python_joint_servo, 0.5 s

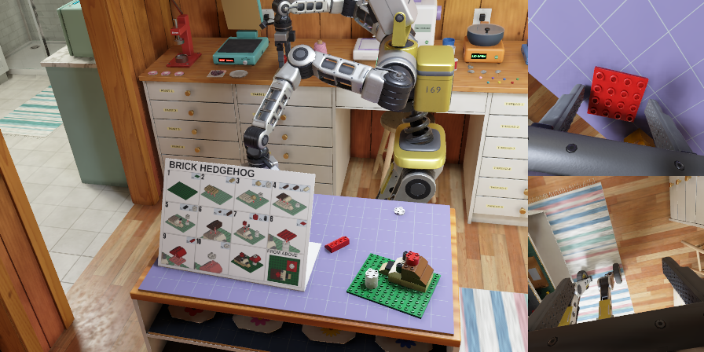R joints 108 50 -97 87 -79 97 -144, 488 -285 229, 0 0 -100, 0 -100 0, 110. L joints 103 -19 127 96 79 58 56, 436 362 30, -1 0 -100, 82 58 -1, 76. Torso joints 444. Base. Camera 14 1709 1019, 24 -80 -55, -97 -24 -8
right.servo_j([1.884, 0.877, -1.700, 1.511, -1.378, 1.694, -2.508])
right.gripper.move(0.110)
left.servo_j([1.799, -0.332, 2.209, 1.668, 1.372, 1.006, 0.982])
left.gripper.move(0.076)
torso.move(0.444)
base.move(0.000, 0.000, 0.000)

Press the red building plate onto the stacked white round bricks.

right.servo_j([1.883, 0.877, -1.701, 1.512, -1.379, 1.693, -2.507])
left.servo_j([1.793, -0.314, 2.234, 1.662, 1.383, 0.979, 0.969])
left.gripper.move(0.036)
